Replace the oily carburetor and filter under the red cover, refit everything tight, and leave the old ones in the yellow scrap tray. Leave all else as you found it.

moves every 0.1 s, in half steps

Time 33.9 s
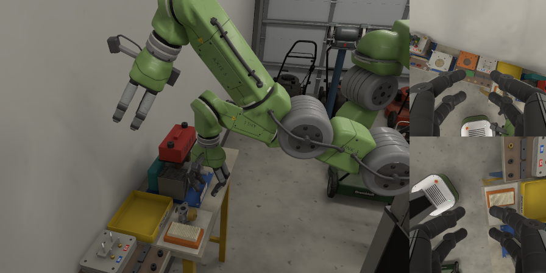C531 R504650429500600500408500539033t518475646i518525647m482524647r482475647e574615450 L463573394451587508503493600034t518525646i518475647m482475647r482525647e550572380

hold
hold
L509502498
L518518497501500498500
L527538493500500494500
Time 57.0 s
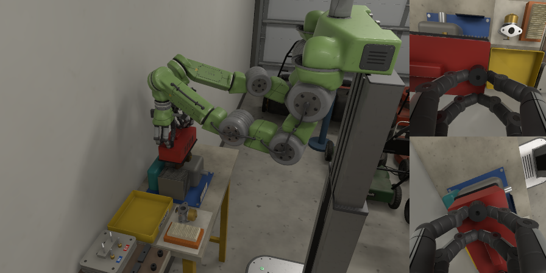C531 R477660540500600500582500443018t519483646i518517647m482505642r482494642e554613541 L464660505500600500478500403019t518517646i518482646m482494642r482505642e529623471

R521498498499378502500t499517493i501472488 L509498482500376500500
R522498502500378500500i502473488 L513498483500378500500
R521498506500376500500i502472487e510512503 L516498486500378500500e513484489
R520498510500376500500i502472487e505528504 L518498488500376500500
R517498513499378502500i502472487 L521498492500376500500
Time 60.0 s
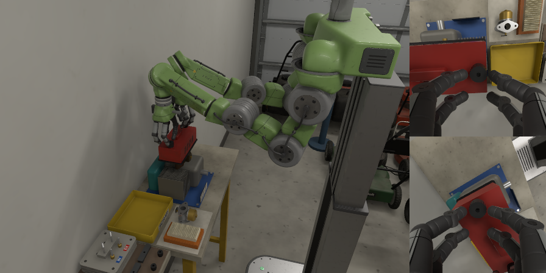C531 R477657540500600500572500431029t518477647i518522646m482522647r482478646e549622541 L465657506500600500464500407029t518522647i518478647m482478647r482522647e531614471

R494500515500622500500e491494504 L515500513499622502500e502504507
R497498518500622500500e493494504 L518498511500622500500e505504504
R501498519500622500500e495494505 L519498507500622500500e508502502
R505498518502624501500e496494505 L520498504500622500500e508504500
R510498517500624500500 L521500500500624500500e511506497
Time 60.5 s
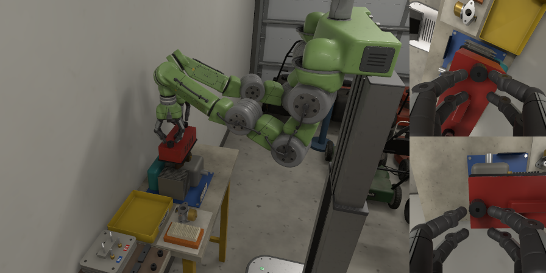C531 R476657545501600500462501408029t518477647i518522646m482522647r482478646e548620543 L469657509500600500400500501029t518522647i518478647m482478647r482522647e533615472

R515498515499622502500e498508506 L522498496500624500500e509508496
R517500513499622502500e503504505 L521500492500622500500e510510495
R518502509502622501500e505498504 L518502488500622500500e510510493
R519508506500622500500e504498501 L515508485500622500500e509512492
R521510500500622500500e520492502 L511508482500622500500e505512491
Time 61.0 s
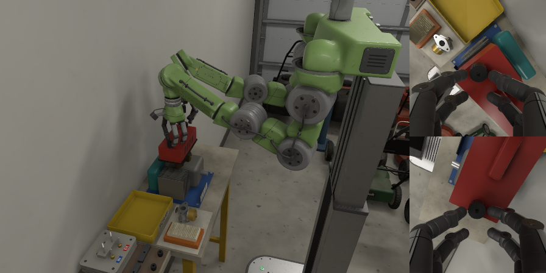C531 R479658548500600500400500491029t518477647i518522646m482522647r482478646e552621544 L473658507500600500454500589029t518522647i518478647m482478647r482522647e537617470

R521510498499622502500t500504500i500497500m500496500r500503500e521494498 L507508481500622500500t500496500i500504500m500504500r500496500e505514491
R521508493499624502500t500505500i500496500m500495500r500504500e517510499 L504508480500624500500t500495500i500505500m500505500r500495500e503506490
R519508493500610500500t500505500i500496500m500495500r500504500 L501510482500610500500t500495500i500505500m500505500r500495500e500502492
R510502495500566500500t500506500i500496500m500495500r500505500e499510498 L501504490500566500500t500501500i500501500m500505500r500495500e497502497
R501500498500508500500t500500499i500501500m500495500r500504500e496502501 L501500498500508500500t500498499i500504498m500502499r500498499e496502501
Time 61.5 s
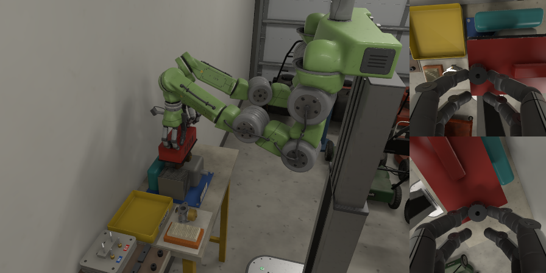C531 R483660547500600500426500568021t518482648i518519647m482516647r482483646e556623544 L473660503500600500535500594023t518519647i518481647m482484647r482516647e538619467

R493500504500444500500t500503498i500497499m500497499r500502499 L502498509500444500500t500491497i500513495m500511496r500489496
R488500507500398500500t500510496i500487496m500490496r500510496 L502500515500398500500t500484494i500522491m500519491r500481491
R484498506500378500500t500516494i500478491m500482491r500518492 L501498519500378500500t500482492i500525489m500520490r500480490
R484498504500376500500t500519492i500476489m500480490r500520490 L497498518500374500500t501481492i500525489m500514493r500486493e485508515
R484498499500376500500t500519492i500476489m500486493r500514493 L493498517500374500500
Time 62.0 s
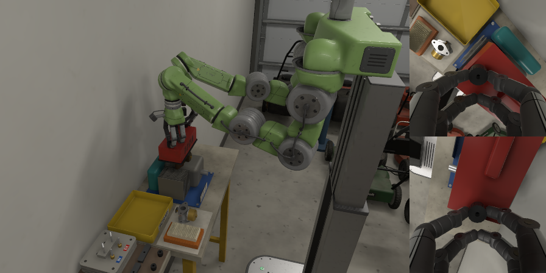C531 R479660548501600500402500482018t518483646i518517646m482505642r482494642e554618544 L473660507500600500446500584018t518517646i518483646m482495642r482506642e536622470

R483498493502374501500 L490498512500374500500
R486498490501376502500 L487498509500376500500t500482493
R489496487499376502500 L484498504500374500500
R492498483500376500500 L484498499500374500500
R495498482500374500500 L485498496500374500500
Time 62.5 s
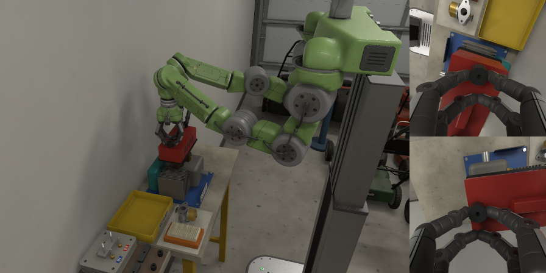C531 R476660545500600500473500404018t519483646i518518646m482505642r482494642e552612543 L468660509500600500401500489018t518518647i518484646m482495642r482506642e531625473

R499496481500374500500e487524494 L486498492500374500500e492472498
R504498480499374502500 L487498488500374500500
R508498479499374502500 L490500485500374500500
R511498482500376500500 L493500481500376500500
R516498486502376501500 L497500480500376500500
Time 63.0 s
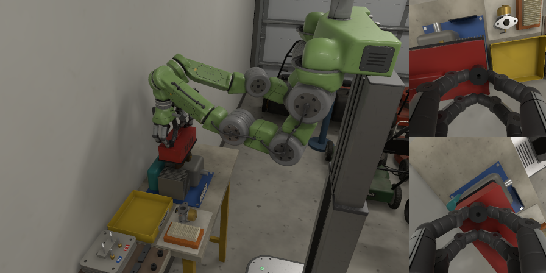C531 R477660541500600500567500426018t518484646i518518646m482505642r482494642e553613542 L464660507500600500456500410018t518518647i518484646m482495642r482506642e529624472

R520498487500376500500e505526497 L502500478500374500500e503478488
R521498492500374500500 L506500479500374500500
R520498495500390500500 L509500482500390500500
R515498498500434500500 L509498490500436500500
R507498498500476500500 L507498496501476498500
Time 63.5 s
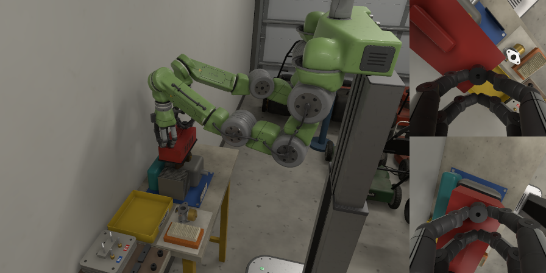C531 R480660539500600500599500511018t518484646i518518646m482505642r482494642e556614541 L464660502499600500547500412018t518517646i518483646m482495642r482506642e530624470

R504500499
hold
hold
Re485526502 Le507462496
Re485526502
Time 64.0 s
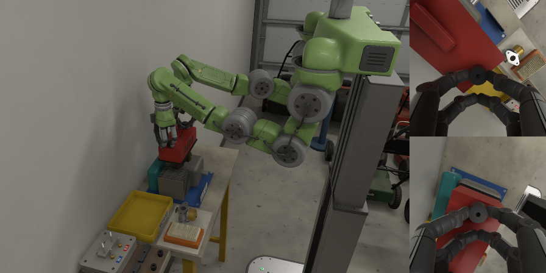C531 R480660539500600500599500512018t518484646i518518646m482505642r482494642e556614541 L464660502500600500549500413018t518517646i518483646m482495642r482506642e530621470

hold
hold
R502494499 L506496500
R504490499 L506492500
R504486499 L506488500
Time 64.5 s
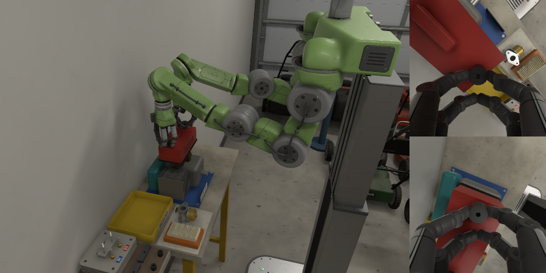C531 R480659539500600500599500512018t518484646i518518646m482505642r482494642e556614541 L465659502500600500549500413018t518517646i518483646m482495642r482506642e531619469

R504486499 L504486499
R504486499 L504486499
R504488499 L502486499
R504488499 L502488499
hold
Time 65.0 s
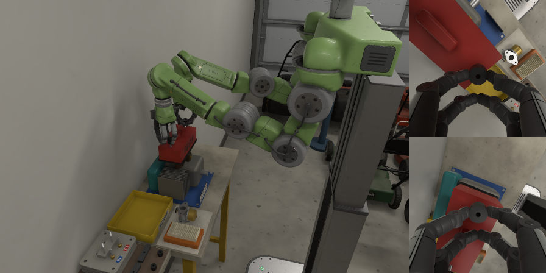C531 R481656539500600500599500512018t518484646i518518646m482505642r482494642e556613541 L465656502500600500549500413018t518517646i518483646m482495642r482506642e531617469

hold
hold
R512496518500498500500t500517493i501474489 L509494507500512500500
R522494538 L516488515499528502500
R543502562500496500500 L530488527499550502500
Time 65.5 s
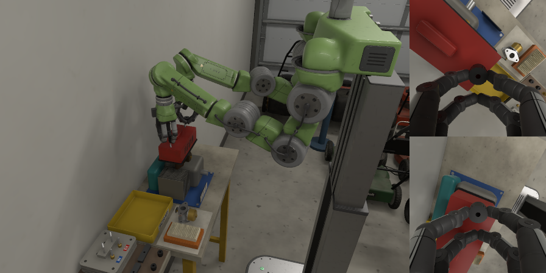C531 R483655544500600500599500513018t518484646i518518646m482505642r482494642e558612542 L466655504500600500537500407018t518517646i518483646m482495642r482506642e532615470

R558516575500494500500 L541494537500568500500
R564544568500492500500 L544498535500580500500e518500511
R560570551 L541498531500582500500
R555590534501494498500e527542506 L540500526500582500500e516506509
R550598523 L541500524501584498500
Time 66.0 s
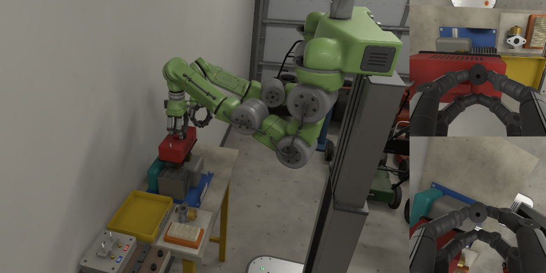C531 R498671558500600500598500519018t518484646i518518646m482505642r482494642e570626547 L477654513500600500467500406018t518517646i518483646m482495642r482506642e538615472

R548602514502496501500e532534499 L541502522501584498500e519514507
R552602509502496501500 L542504520500584500500
R553598503499494502500e532528497 L544504519500584500500e522518502
R557598498e530516496 L548506516500584500500e523520500
R558596494501496502500 L547512511500584500500
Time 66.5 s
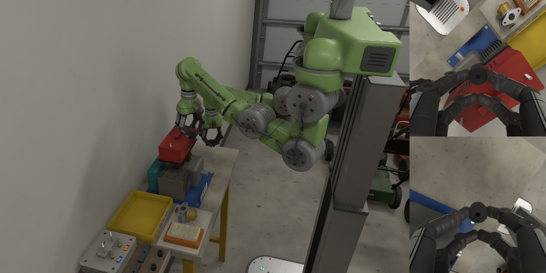C531 R510697560501600499597499523018t518484646i518518646m482505642r482494642e584635546 L488656518500600500412500453018t518517646i518483646m482495642r482506642e544619472

R560594488501496502500e540520493 L546518507501584498500e525522493
R559592484e555646489 L548528501501584498500e529530487
R553586482500496500500e533634493 L546540499500584500500e531540486
R549574481 L545560494500584500500
R540558484501498502500 L548576491501582498500
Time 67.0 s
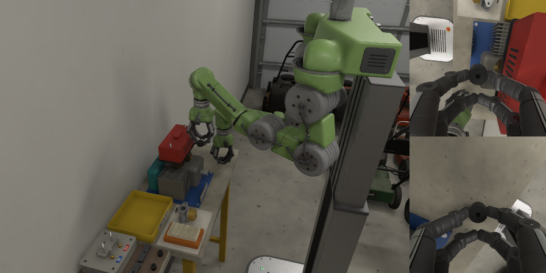C531 R523718557500600500597500526018t518484646i518518646m482505642r482494642e598654543 L499667518500600500404500527018t518517646i518483646m482495642r482506642e552627469

R519536491 L549588487501578498500
R510530495 L544594484500572500500
R504516499 L538598482500564500500
Re498522501 L535602481500558500500e534572470
Re498522501 L534602483502556501500e534566470
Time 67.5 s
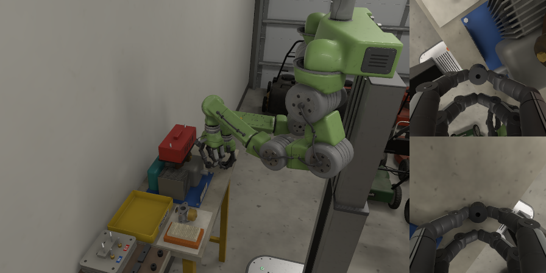C531 R525724556500600500597500526018t518484646i518518646m482505642r482494642e601657543 L510692515500600500436500577018t518517646i518483646m482495642r482506642e561642461

R501500498e500508500 L534600483502556501500e532556470
L534592485500554500500
L529580485500550500500
L522558490502538501500
L512540493502522501500
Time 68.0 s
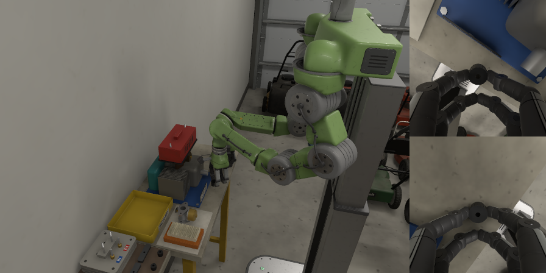C531 R525724556500600500597500526018t518484646i518518646m482505642r482494642e601658543 L516713512500600500473500596018t518517646i518483646m482495642r482506642e568652455

L507532496500510500500
L507530496
L505528497t500482492i501524490
L503530497
L502528499501500502500
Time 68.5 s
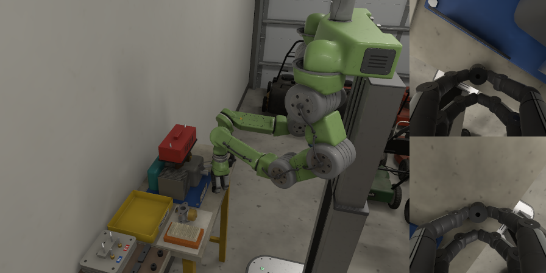C531 R525724556500600500597500526018t518484646i518518646m482505642r482494642e601658543 L517720511501600500475501597018t518517646i518483646m482495642r482506642e569654454

L502526499
L502516499
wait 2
Rt500513495i501481493m500491496r500509496 Lt500486494i501519493m500510496r500491496
R500500500t500505499i500493498m500497499r500503499 L500500500t500495498i500507498m500503499r500497499
Rt500499500i500501500m500501500r500499500 Lt500501500i500499500m500499500r500501500
Rt500499500i500501500m500501500r500499500 Lt500501500i500499500
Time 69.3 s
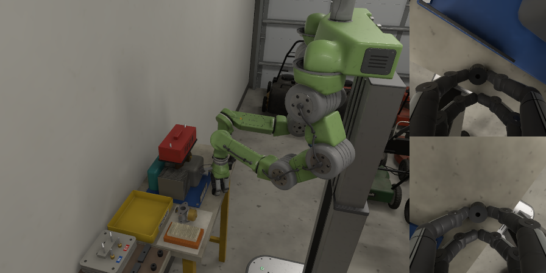C531 R525724556500600500597500526020t518483647i518519647m482506643r482493643e601658543 L517724511500600500476500597021t518518646i518481647m482494643r482507643e569656454

Rt500498500i500501500m500502500r500498500 Lt500502500i500499500m500498500r500501500
R502494499t500498500i500502500m500502500r500498500 L502494499t500502500i500498500m500498500r500502500
R500476500t500494500i500505500m500508501r500492501 L502478499t500506500i500495500m500492501r500508501
R498456499t500494500i500507500m500513503r500488503e496496501 L501458498t500506500i500494500m500487503r500513503
R492442500i500504500m500513503r500488503 L499444498t500504500i500496500m500487503r500513503
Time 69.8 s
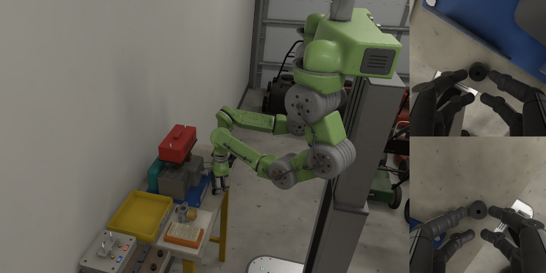C531 R524719556500600500597500526032t518477647i518524647m482514644r482486644e601657543 L517720511500600500476500597031t518524647i518477647m482486644r482514644e569654454

R484434504i500501500m500510502r500491502 L500436494t500501500i500499500
R469426508500506500500m500506501r500494501 L494436484500494500500t500505500i500495500m500489502r500511502
R453420511500510500500t500501500i500498500m500503501r500497501 L487436471500488500500t500510500i500490500m500486501r500514501
R442416515501512498500 L474440451499478498500t500515500i500485500m500482501r500518501
R438412513501512498500 L465442434499470498500t500517500i500482500m500481500r500519500
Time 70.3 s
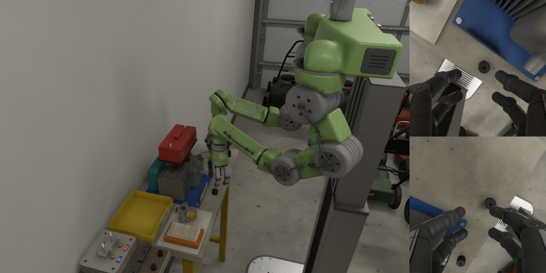C531 R515700558500600500598500520033t518476647i518525647m482524647r482476647e590651545 L514703505500600501467499595052t518535647i518467647m482467647r482533647e570649452

R437408509500514500500 L457444425498464499500t500517500i500481500m500481500r500519500
R440406506500514500500 L451444424498462499500t500515500i500483500m500484500r500517500
R444404500500512500500 L446442428498460499500
R445404497500512500500 L442442433498460499500i500495499
R446404493500512500500 L435440442498462501500e459480511
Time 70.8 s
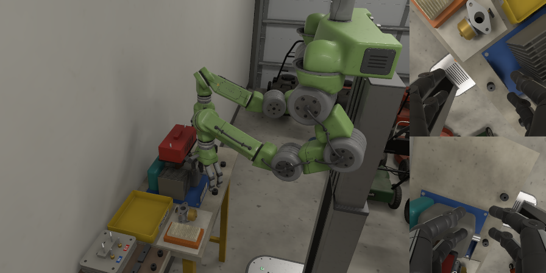C531 R499676559500600500600500509032t518476647i518524647m482524647r482476647e571637547 L501689487501600501438500578094t518555647i518445647m482446647r482555647e567643451

R445404488500514500500 L428442448498462501500
R444414469499516502500 L421444457498460499500
R444428449499520502500 L417448462500458500500
R445440432500522500500 L413450469499458502500
R445450422500524500500e446446472 L411452477499460502500e454484508
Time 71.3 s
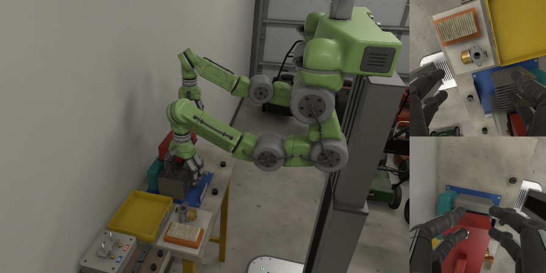C531 R484656550501600500600499493032t518476647i518524647m482524647r482476647e556620545 L480675476501600500414500551094t518555647i518445647m482445647r482556647e551635455

R451462409499524502500 L413454485499464502500
R461472404499522502500 L417458491498468499500
R475492407499518502500 L435468494498474499500
R483506420499516502500 L457478498499482502500
R494524448499510502500 L481488501
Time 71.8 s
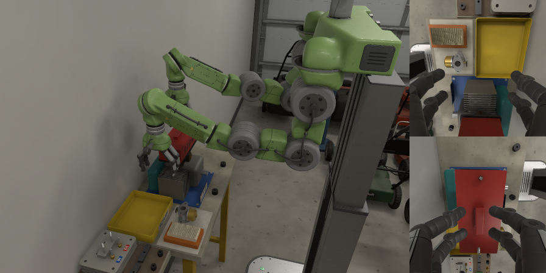C531 R474651529501600501597500476032t518476647i518524647m482524647r482476647e546615535 L462667473501600500404501528094t518555647i518445647m482445647r482556647e533627457

R500530477
R505524495
hold
L504498501500498500500
L502500501
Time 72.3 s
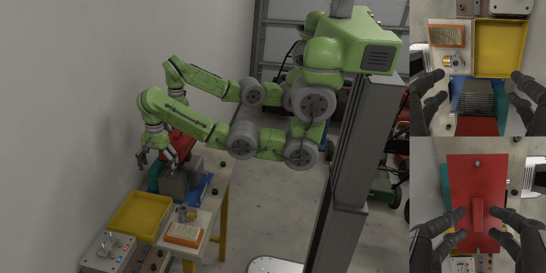C531 R474656524500600500596500473032t518476647i518524647m482524647r482476647e546620534 L460665473500600500403500526094t518555647i518445647m482445647r482556647e532627457

hold
R502500501
R506508502500502500500
R507516504498504499500
R505522504
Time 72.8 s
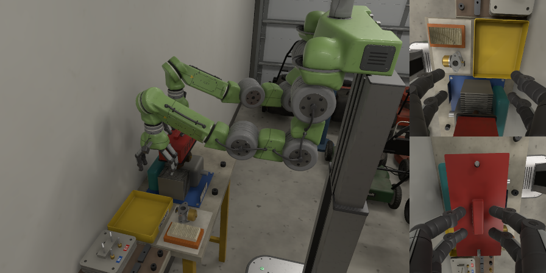C531 R474658524500600500596500472032t518476647i518524647m482524647r482476647e546621534 L460666473500600500403500525094t518555647i518445647m482445647r482556647e532627457

R503520503t500504500i500497500m500497500r500503500e499510502
R504514501t500506500i500495500m500495500r500505500e500502500
Rt500506500i500495500m500495500r500505500e502494501 Le498502501
R502498499t500506500i500495500m500495500r500505500
Rt500506500i500495500m500495500r500505500
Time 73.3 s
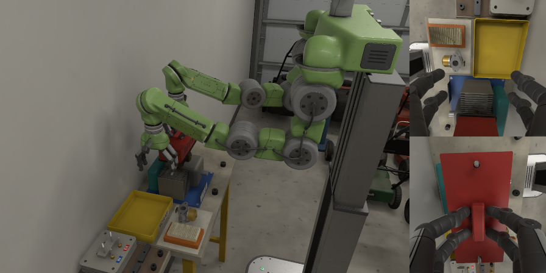C531 R474661524500600500596500471020t518483647i518519647m482519647r482481647e547622535 L460666473500600500403500525094t518555647i518445647m482445647r482556647e532627457

Rt500506500i500495500m500495500r500505500
Rt500501500i500495500m500495500r500505500
Ri500500499m500500499r500505500
R504500501t500507497i500492497m500492497r500507497 L504498501
Rt500518492i500477490m500477490r500521490
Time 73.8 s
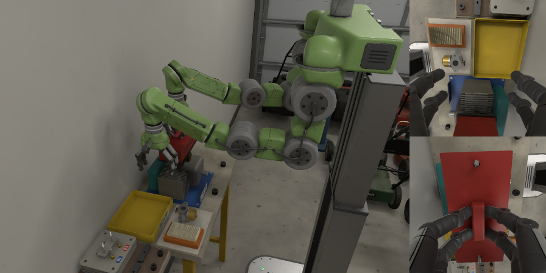C531 R474661524500600499596500471014t518486647i518516647m482516647r482486647e547622535 L460666473500600500403500525094t518555647i518445647m482445647r482556647e532627457

Rt500527486i500464480m500464480r500533480
Rt500529484i500461476m500461476r500537477
hold
Rm500462477r500536477
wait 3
R504496501
hold
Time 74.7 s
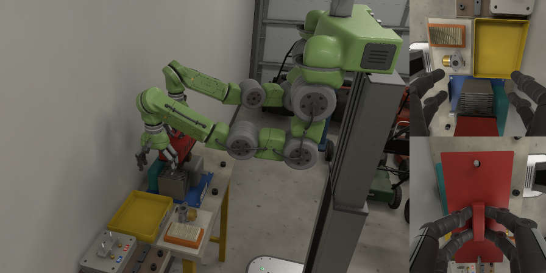C531 R474661524500600500596499471011t518488646i518515646m482515646r482487646e547622535 L460666473500600500403500525094t518555647i518445647m482445647r482556647e532627457

hold
hold
R504476501
R504454501
R501436502
R504432501
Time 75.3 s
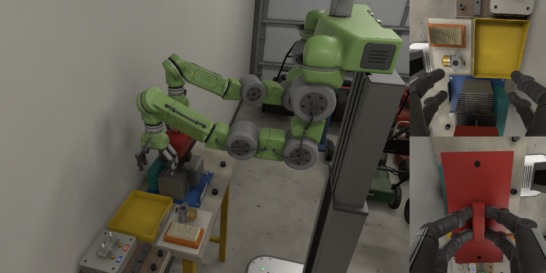C531 R474655524500600499596500471011t518488646i518515646m482515646r482487646e547616535 L460666473501600500403501525094t518555647i518445647m482445647r482556647e532627457

R504428501
R503430503
R502434515
R503440532
R504456559
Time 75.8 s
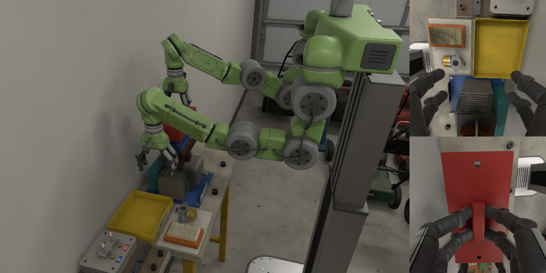C531 R474637527500600499596500472011t518488646i518515646m482515646r482487646e546602536 L460666473501600500403500525094t518555647i518445647m482445647r482556647e532627457

R504474587
R504488603500498500500
R503494611
R503498611
R504500609502498501500e489506547
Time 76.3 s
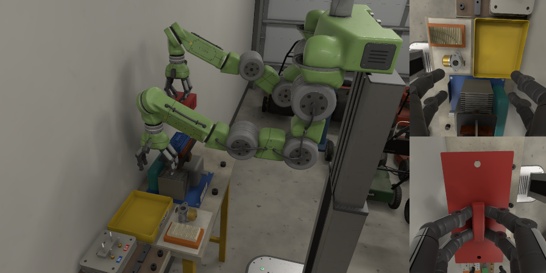C531 R474633552500600499596499472011t518488646i518515646m482515646r482487646e546597547 L460666473500600500403500525094t518555647i518445647m482445647r482556647e532627457

R502502609e486508548
R502512602e487510546
R504544580
R505580555
R504600537
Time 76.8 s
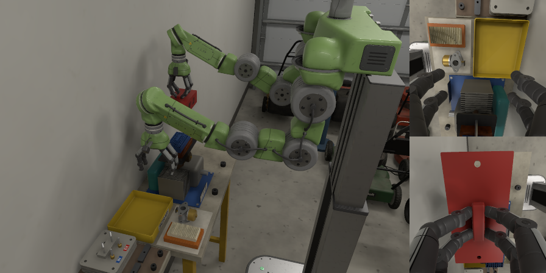C531 R474642575500600499596499473011t518488646i518515646m482515646r482487646e545605557 L460666473500600500403500525094t518555647i518445647m482445647r482556647e532628457

R504602530
R504604524e504574509 Le496498501
R504606522
R503606520
R503604520
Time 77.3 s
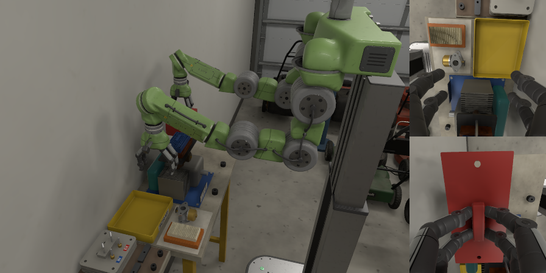C531 R474670582501600500596499473011t518488646i518515646m482515646r482487646e546624560 L460666473500600500403500525094t518555647i518445647m482445647r482556647e532627457

R503606520500498500500
R503602520
R501586517
R503568511501500502500
R502546507
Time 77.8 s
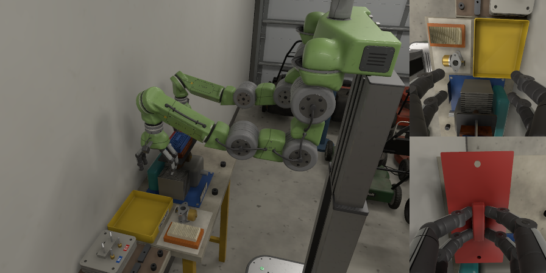C531 R474693587501600499597499474011t518488646i518515646m482515646r482487646e546636562 L460666473500600500403500525094t518555647i518445647m482445647r482556647e532628457

R503534503
R501528502
R504530501
R504530501
R502528501
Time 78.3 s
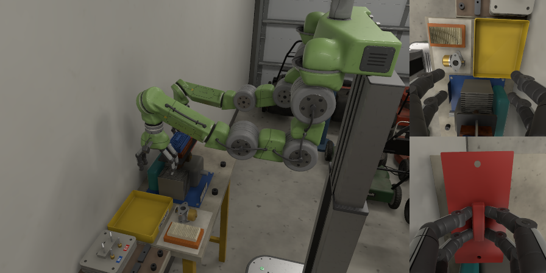C531 R474704588501600500597499474011t518488646i518515646m482515646r482487646e547639562 L460666473500600500403500525094t518555647i518445647m482445647r482556647e532628457

R502526501
R502524499
R502514499
hold
hold
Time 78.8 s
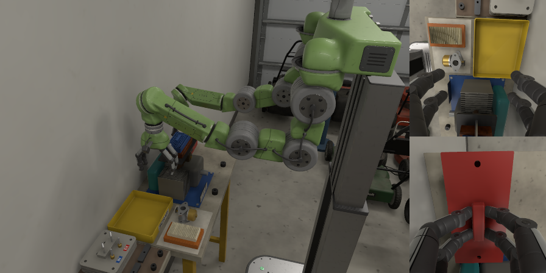C531 R474709588500600500597499474011t518488646i518515646m482515646r482487646e546640562 L460666473500600500403500525094t518555647i518445647m482445647r482556647e532627457

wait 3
R502498499
hold
hold
Rt500515494i500479491m500479491r500520491
R504498499t500499500i500499500m500499500r500501500
Ri500501500m500501500r500499500
Rt500499500i500501500m500501500r500499500
Rt500499499i500501499m500501499r500499499
R502494499t500498499i500502499m500502499r500498499
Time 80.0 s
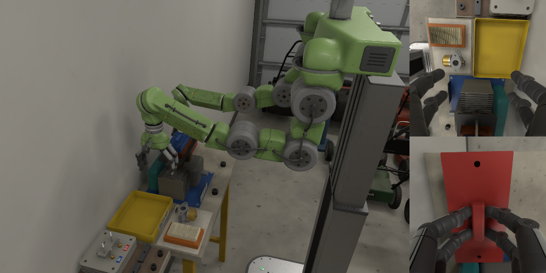C531 R474709588500600500597500474017t518484647i518517646m482517646r482484646e547640562 L460666473500600500403500525094t518555647i518445647m482445647r482556647e532627457

R502476499t500491500i500509500m500508500r500491500
R501456496t500491500m500508500
R503442490t500494500i500505500m500505500
R503434482i500501500
R503430470t500494500i500505500m500505500r500494500
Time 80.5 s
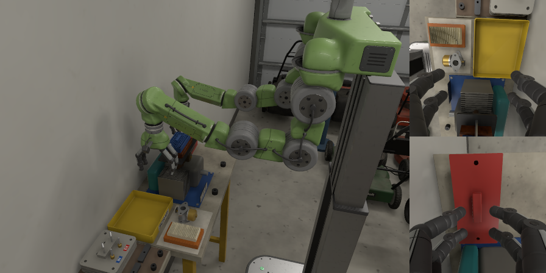C531 R474696586500600500597500474033t518476646i518525646m482524646r482476647e547638561 L460666473500600500403501525094t518555647i518445647m482445647r482556647e532627457

R502424457t500489500i500510500m500511500r500489500
R503418447t500484500i500515500m500516500r500484500
R503412438t500483500i500518500m500518500r500482500
R502410434t500487500i500515500m500514500r500485500
R502410434t500492500m500509500r500491500
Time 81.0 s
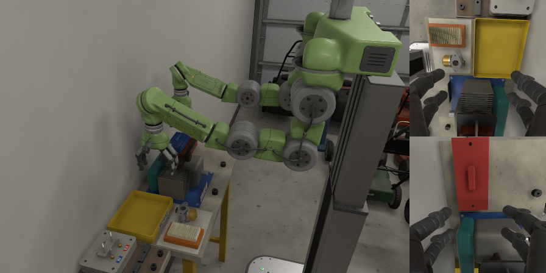C531 R474675571500600500597500474076t518454647i518546647m482545647r482454647e548631555 L460666473501600500403501525094t518555647i518445647m482445647r482556647e532627457

R502410436
R502410436
R502412434
R501418430498502499500
R503444416
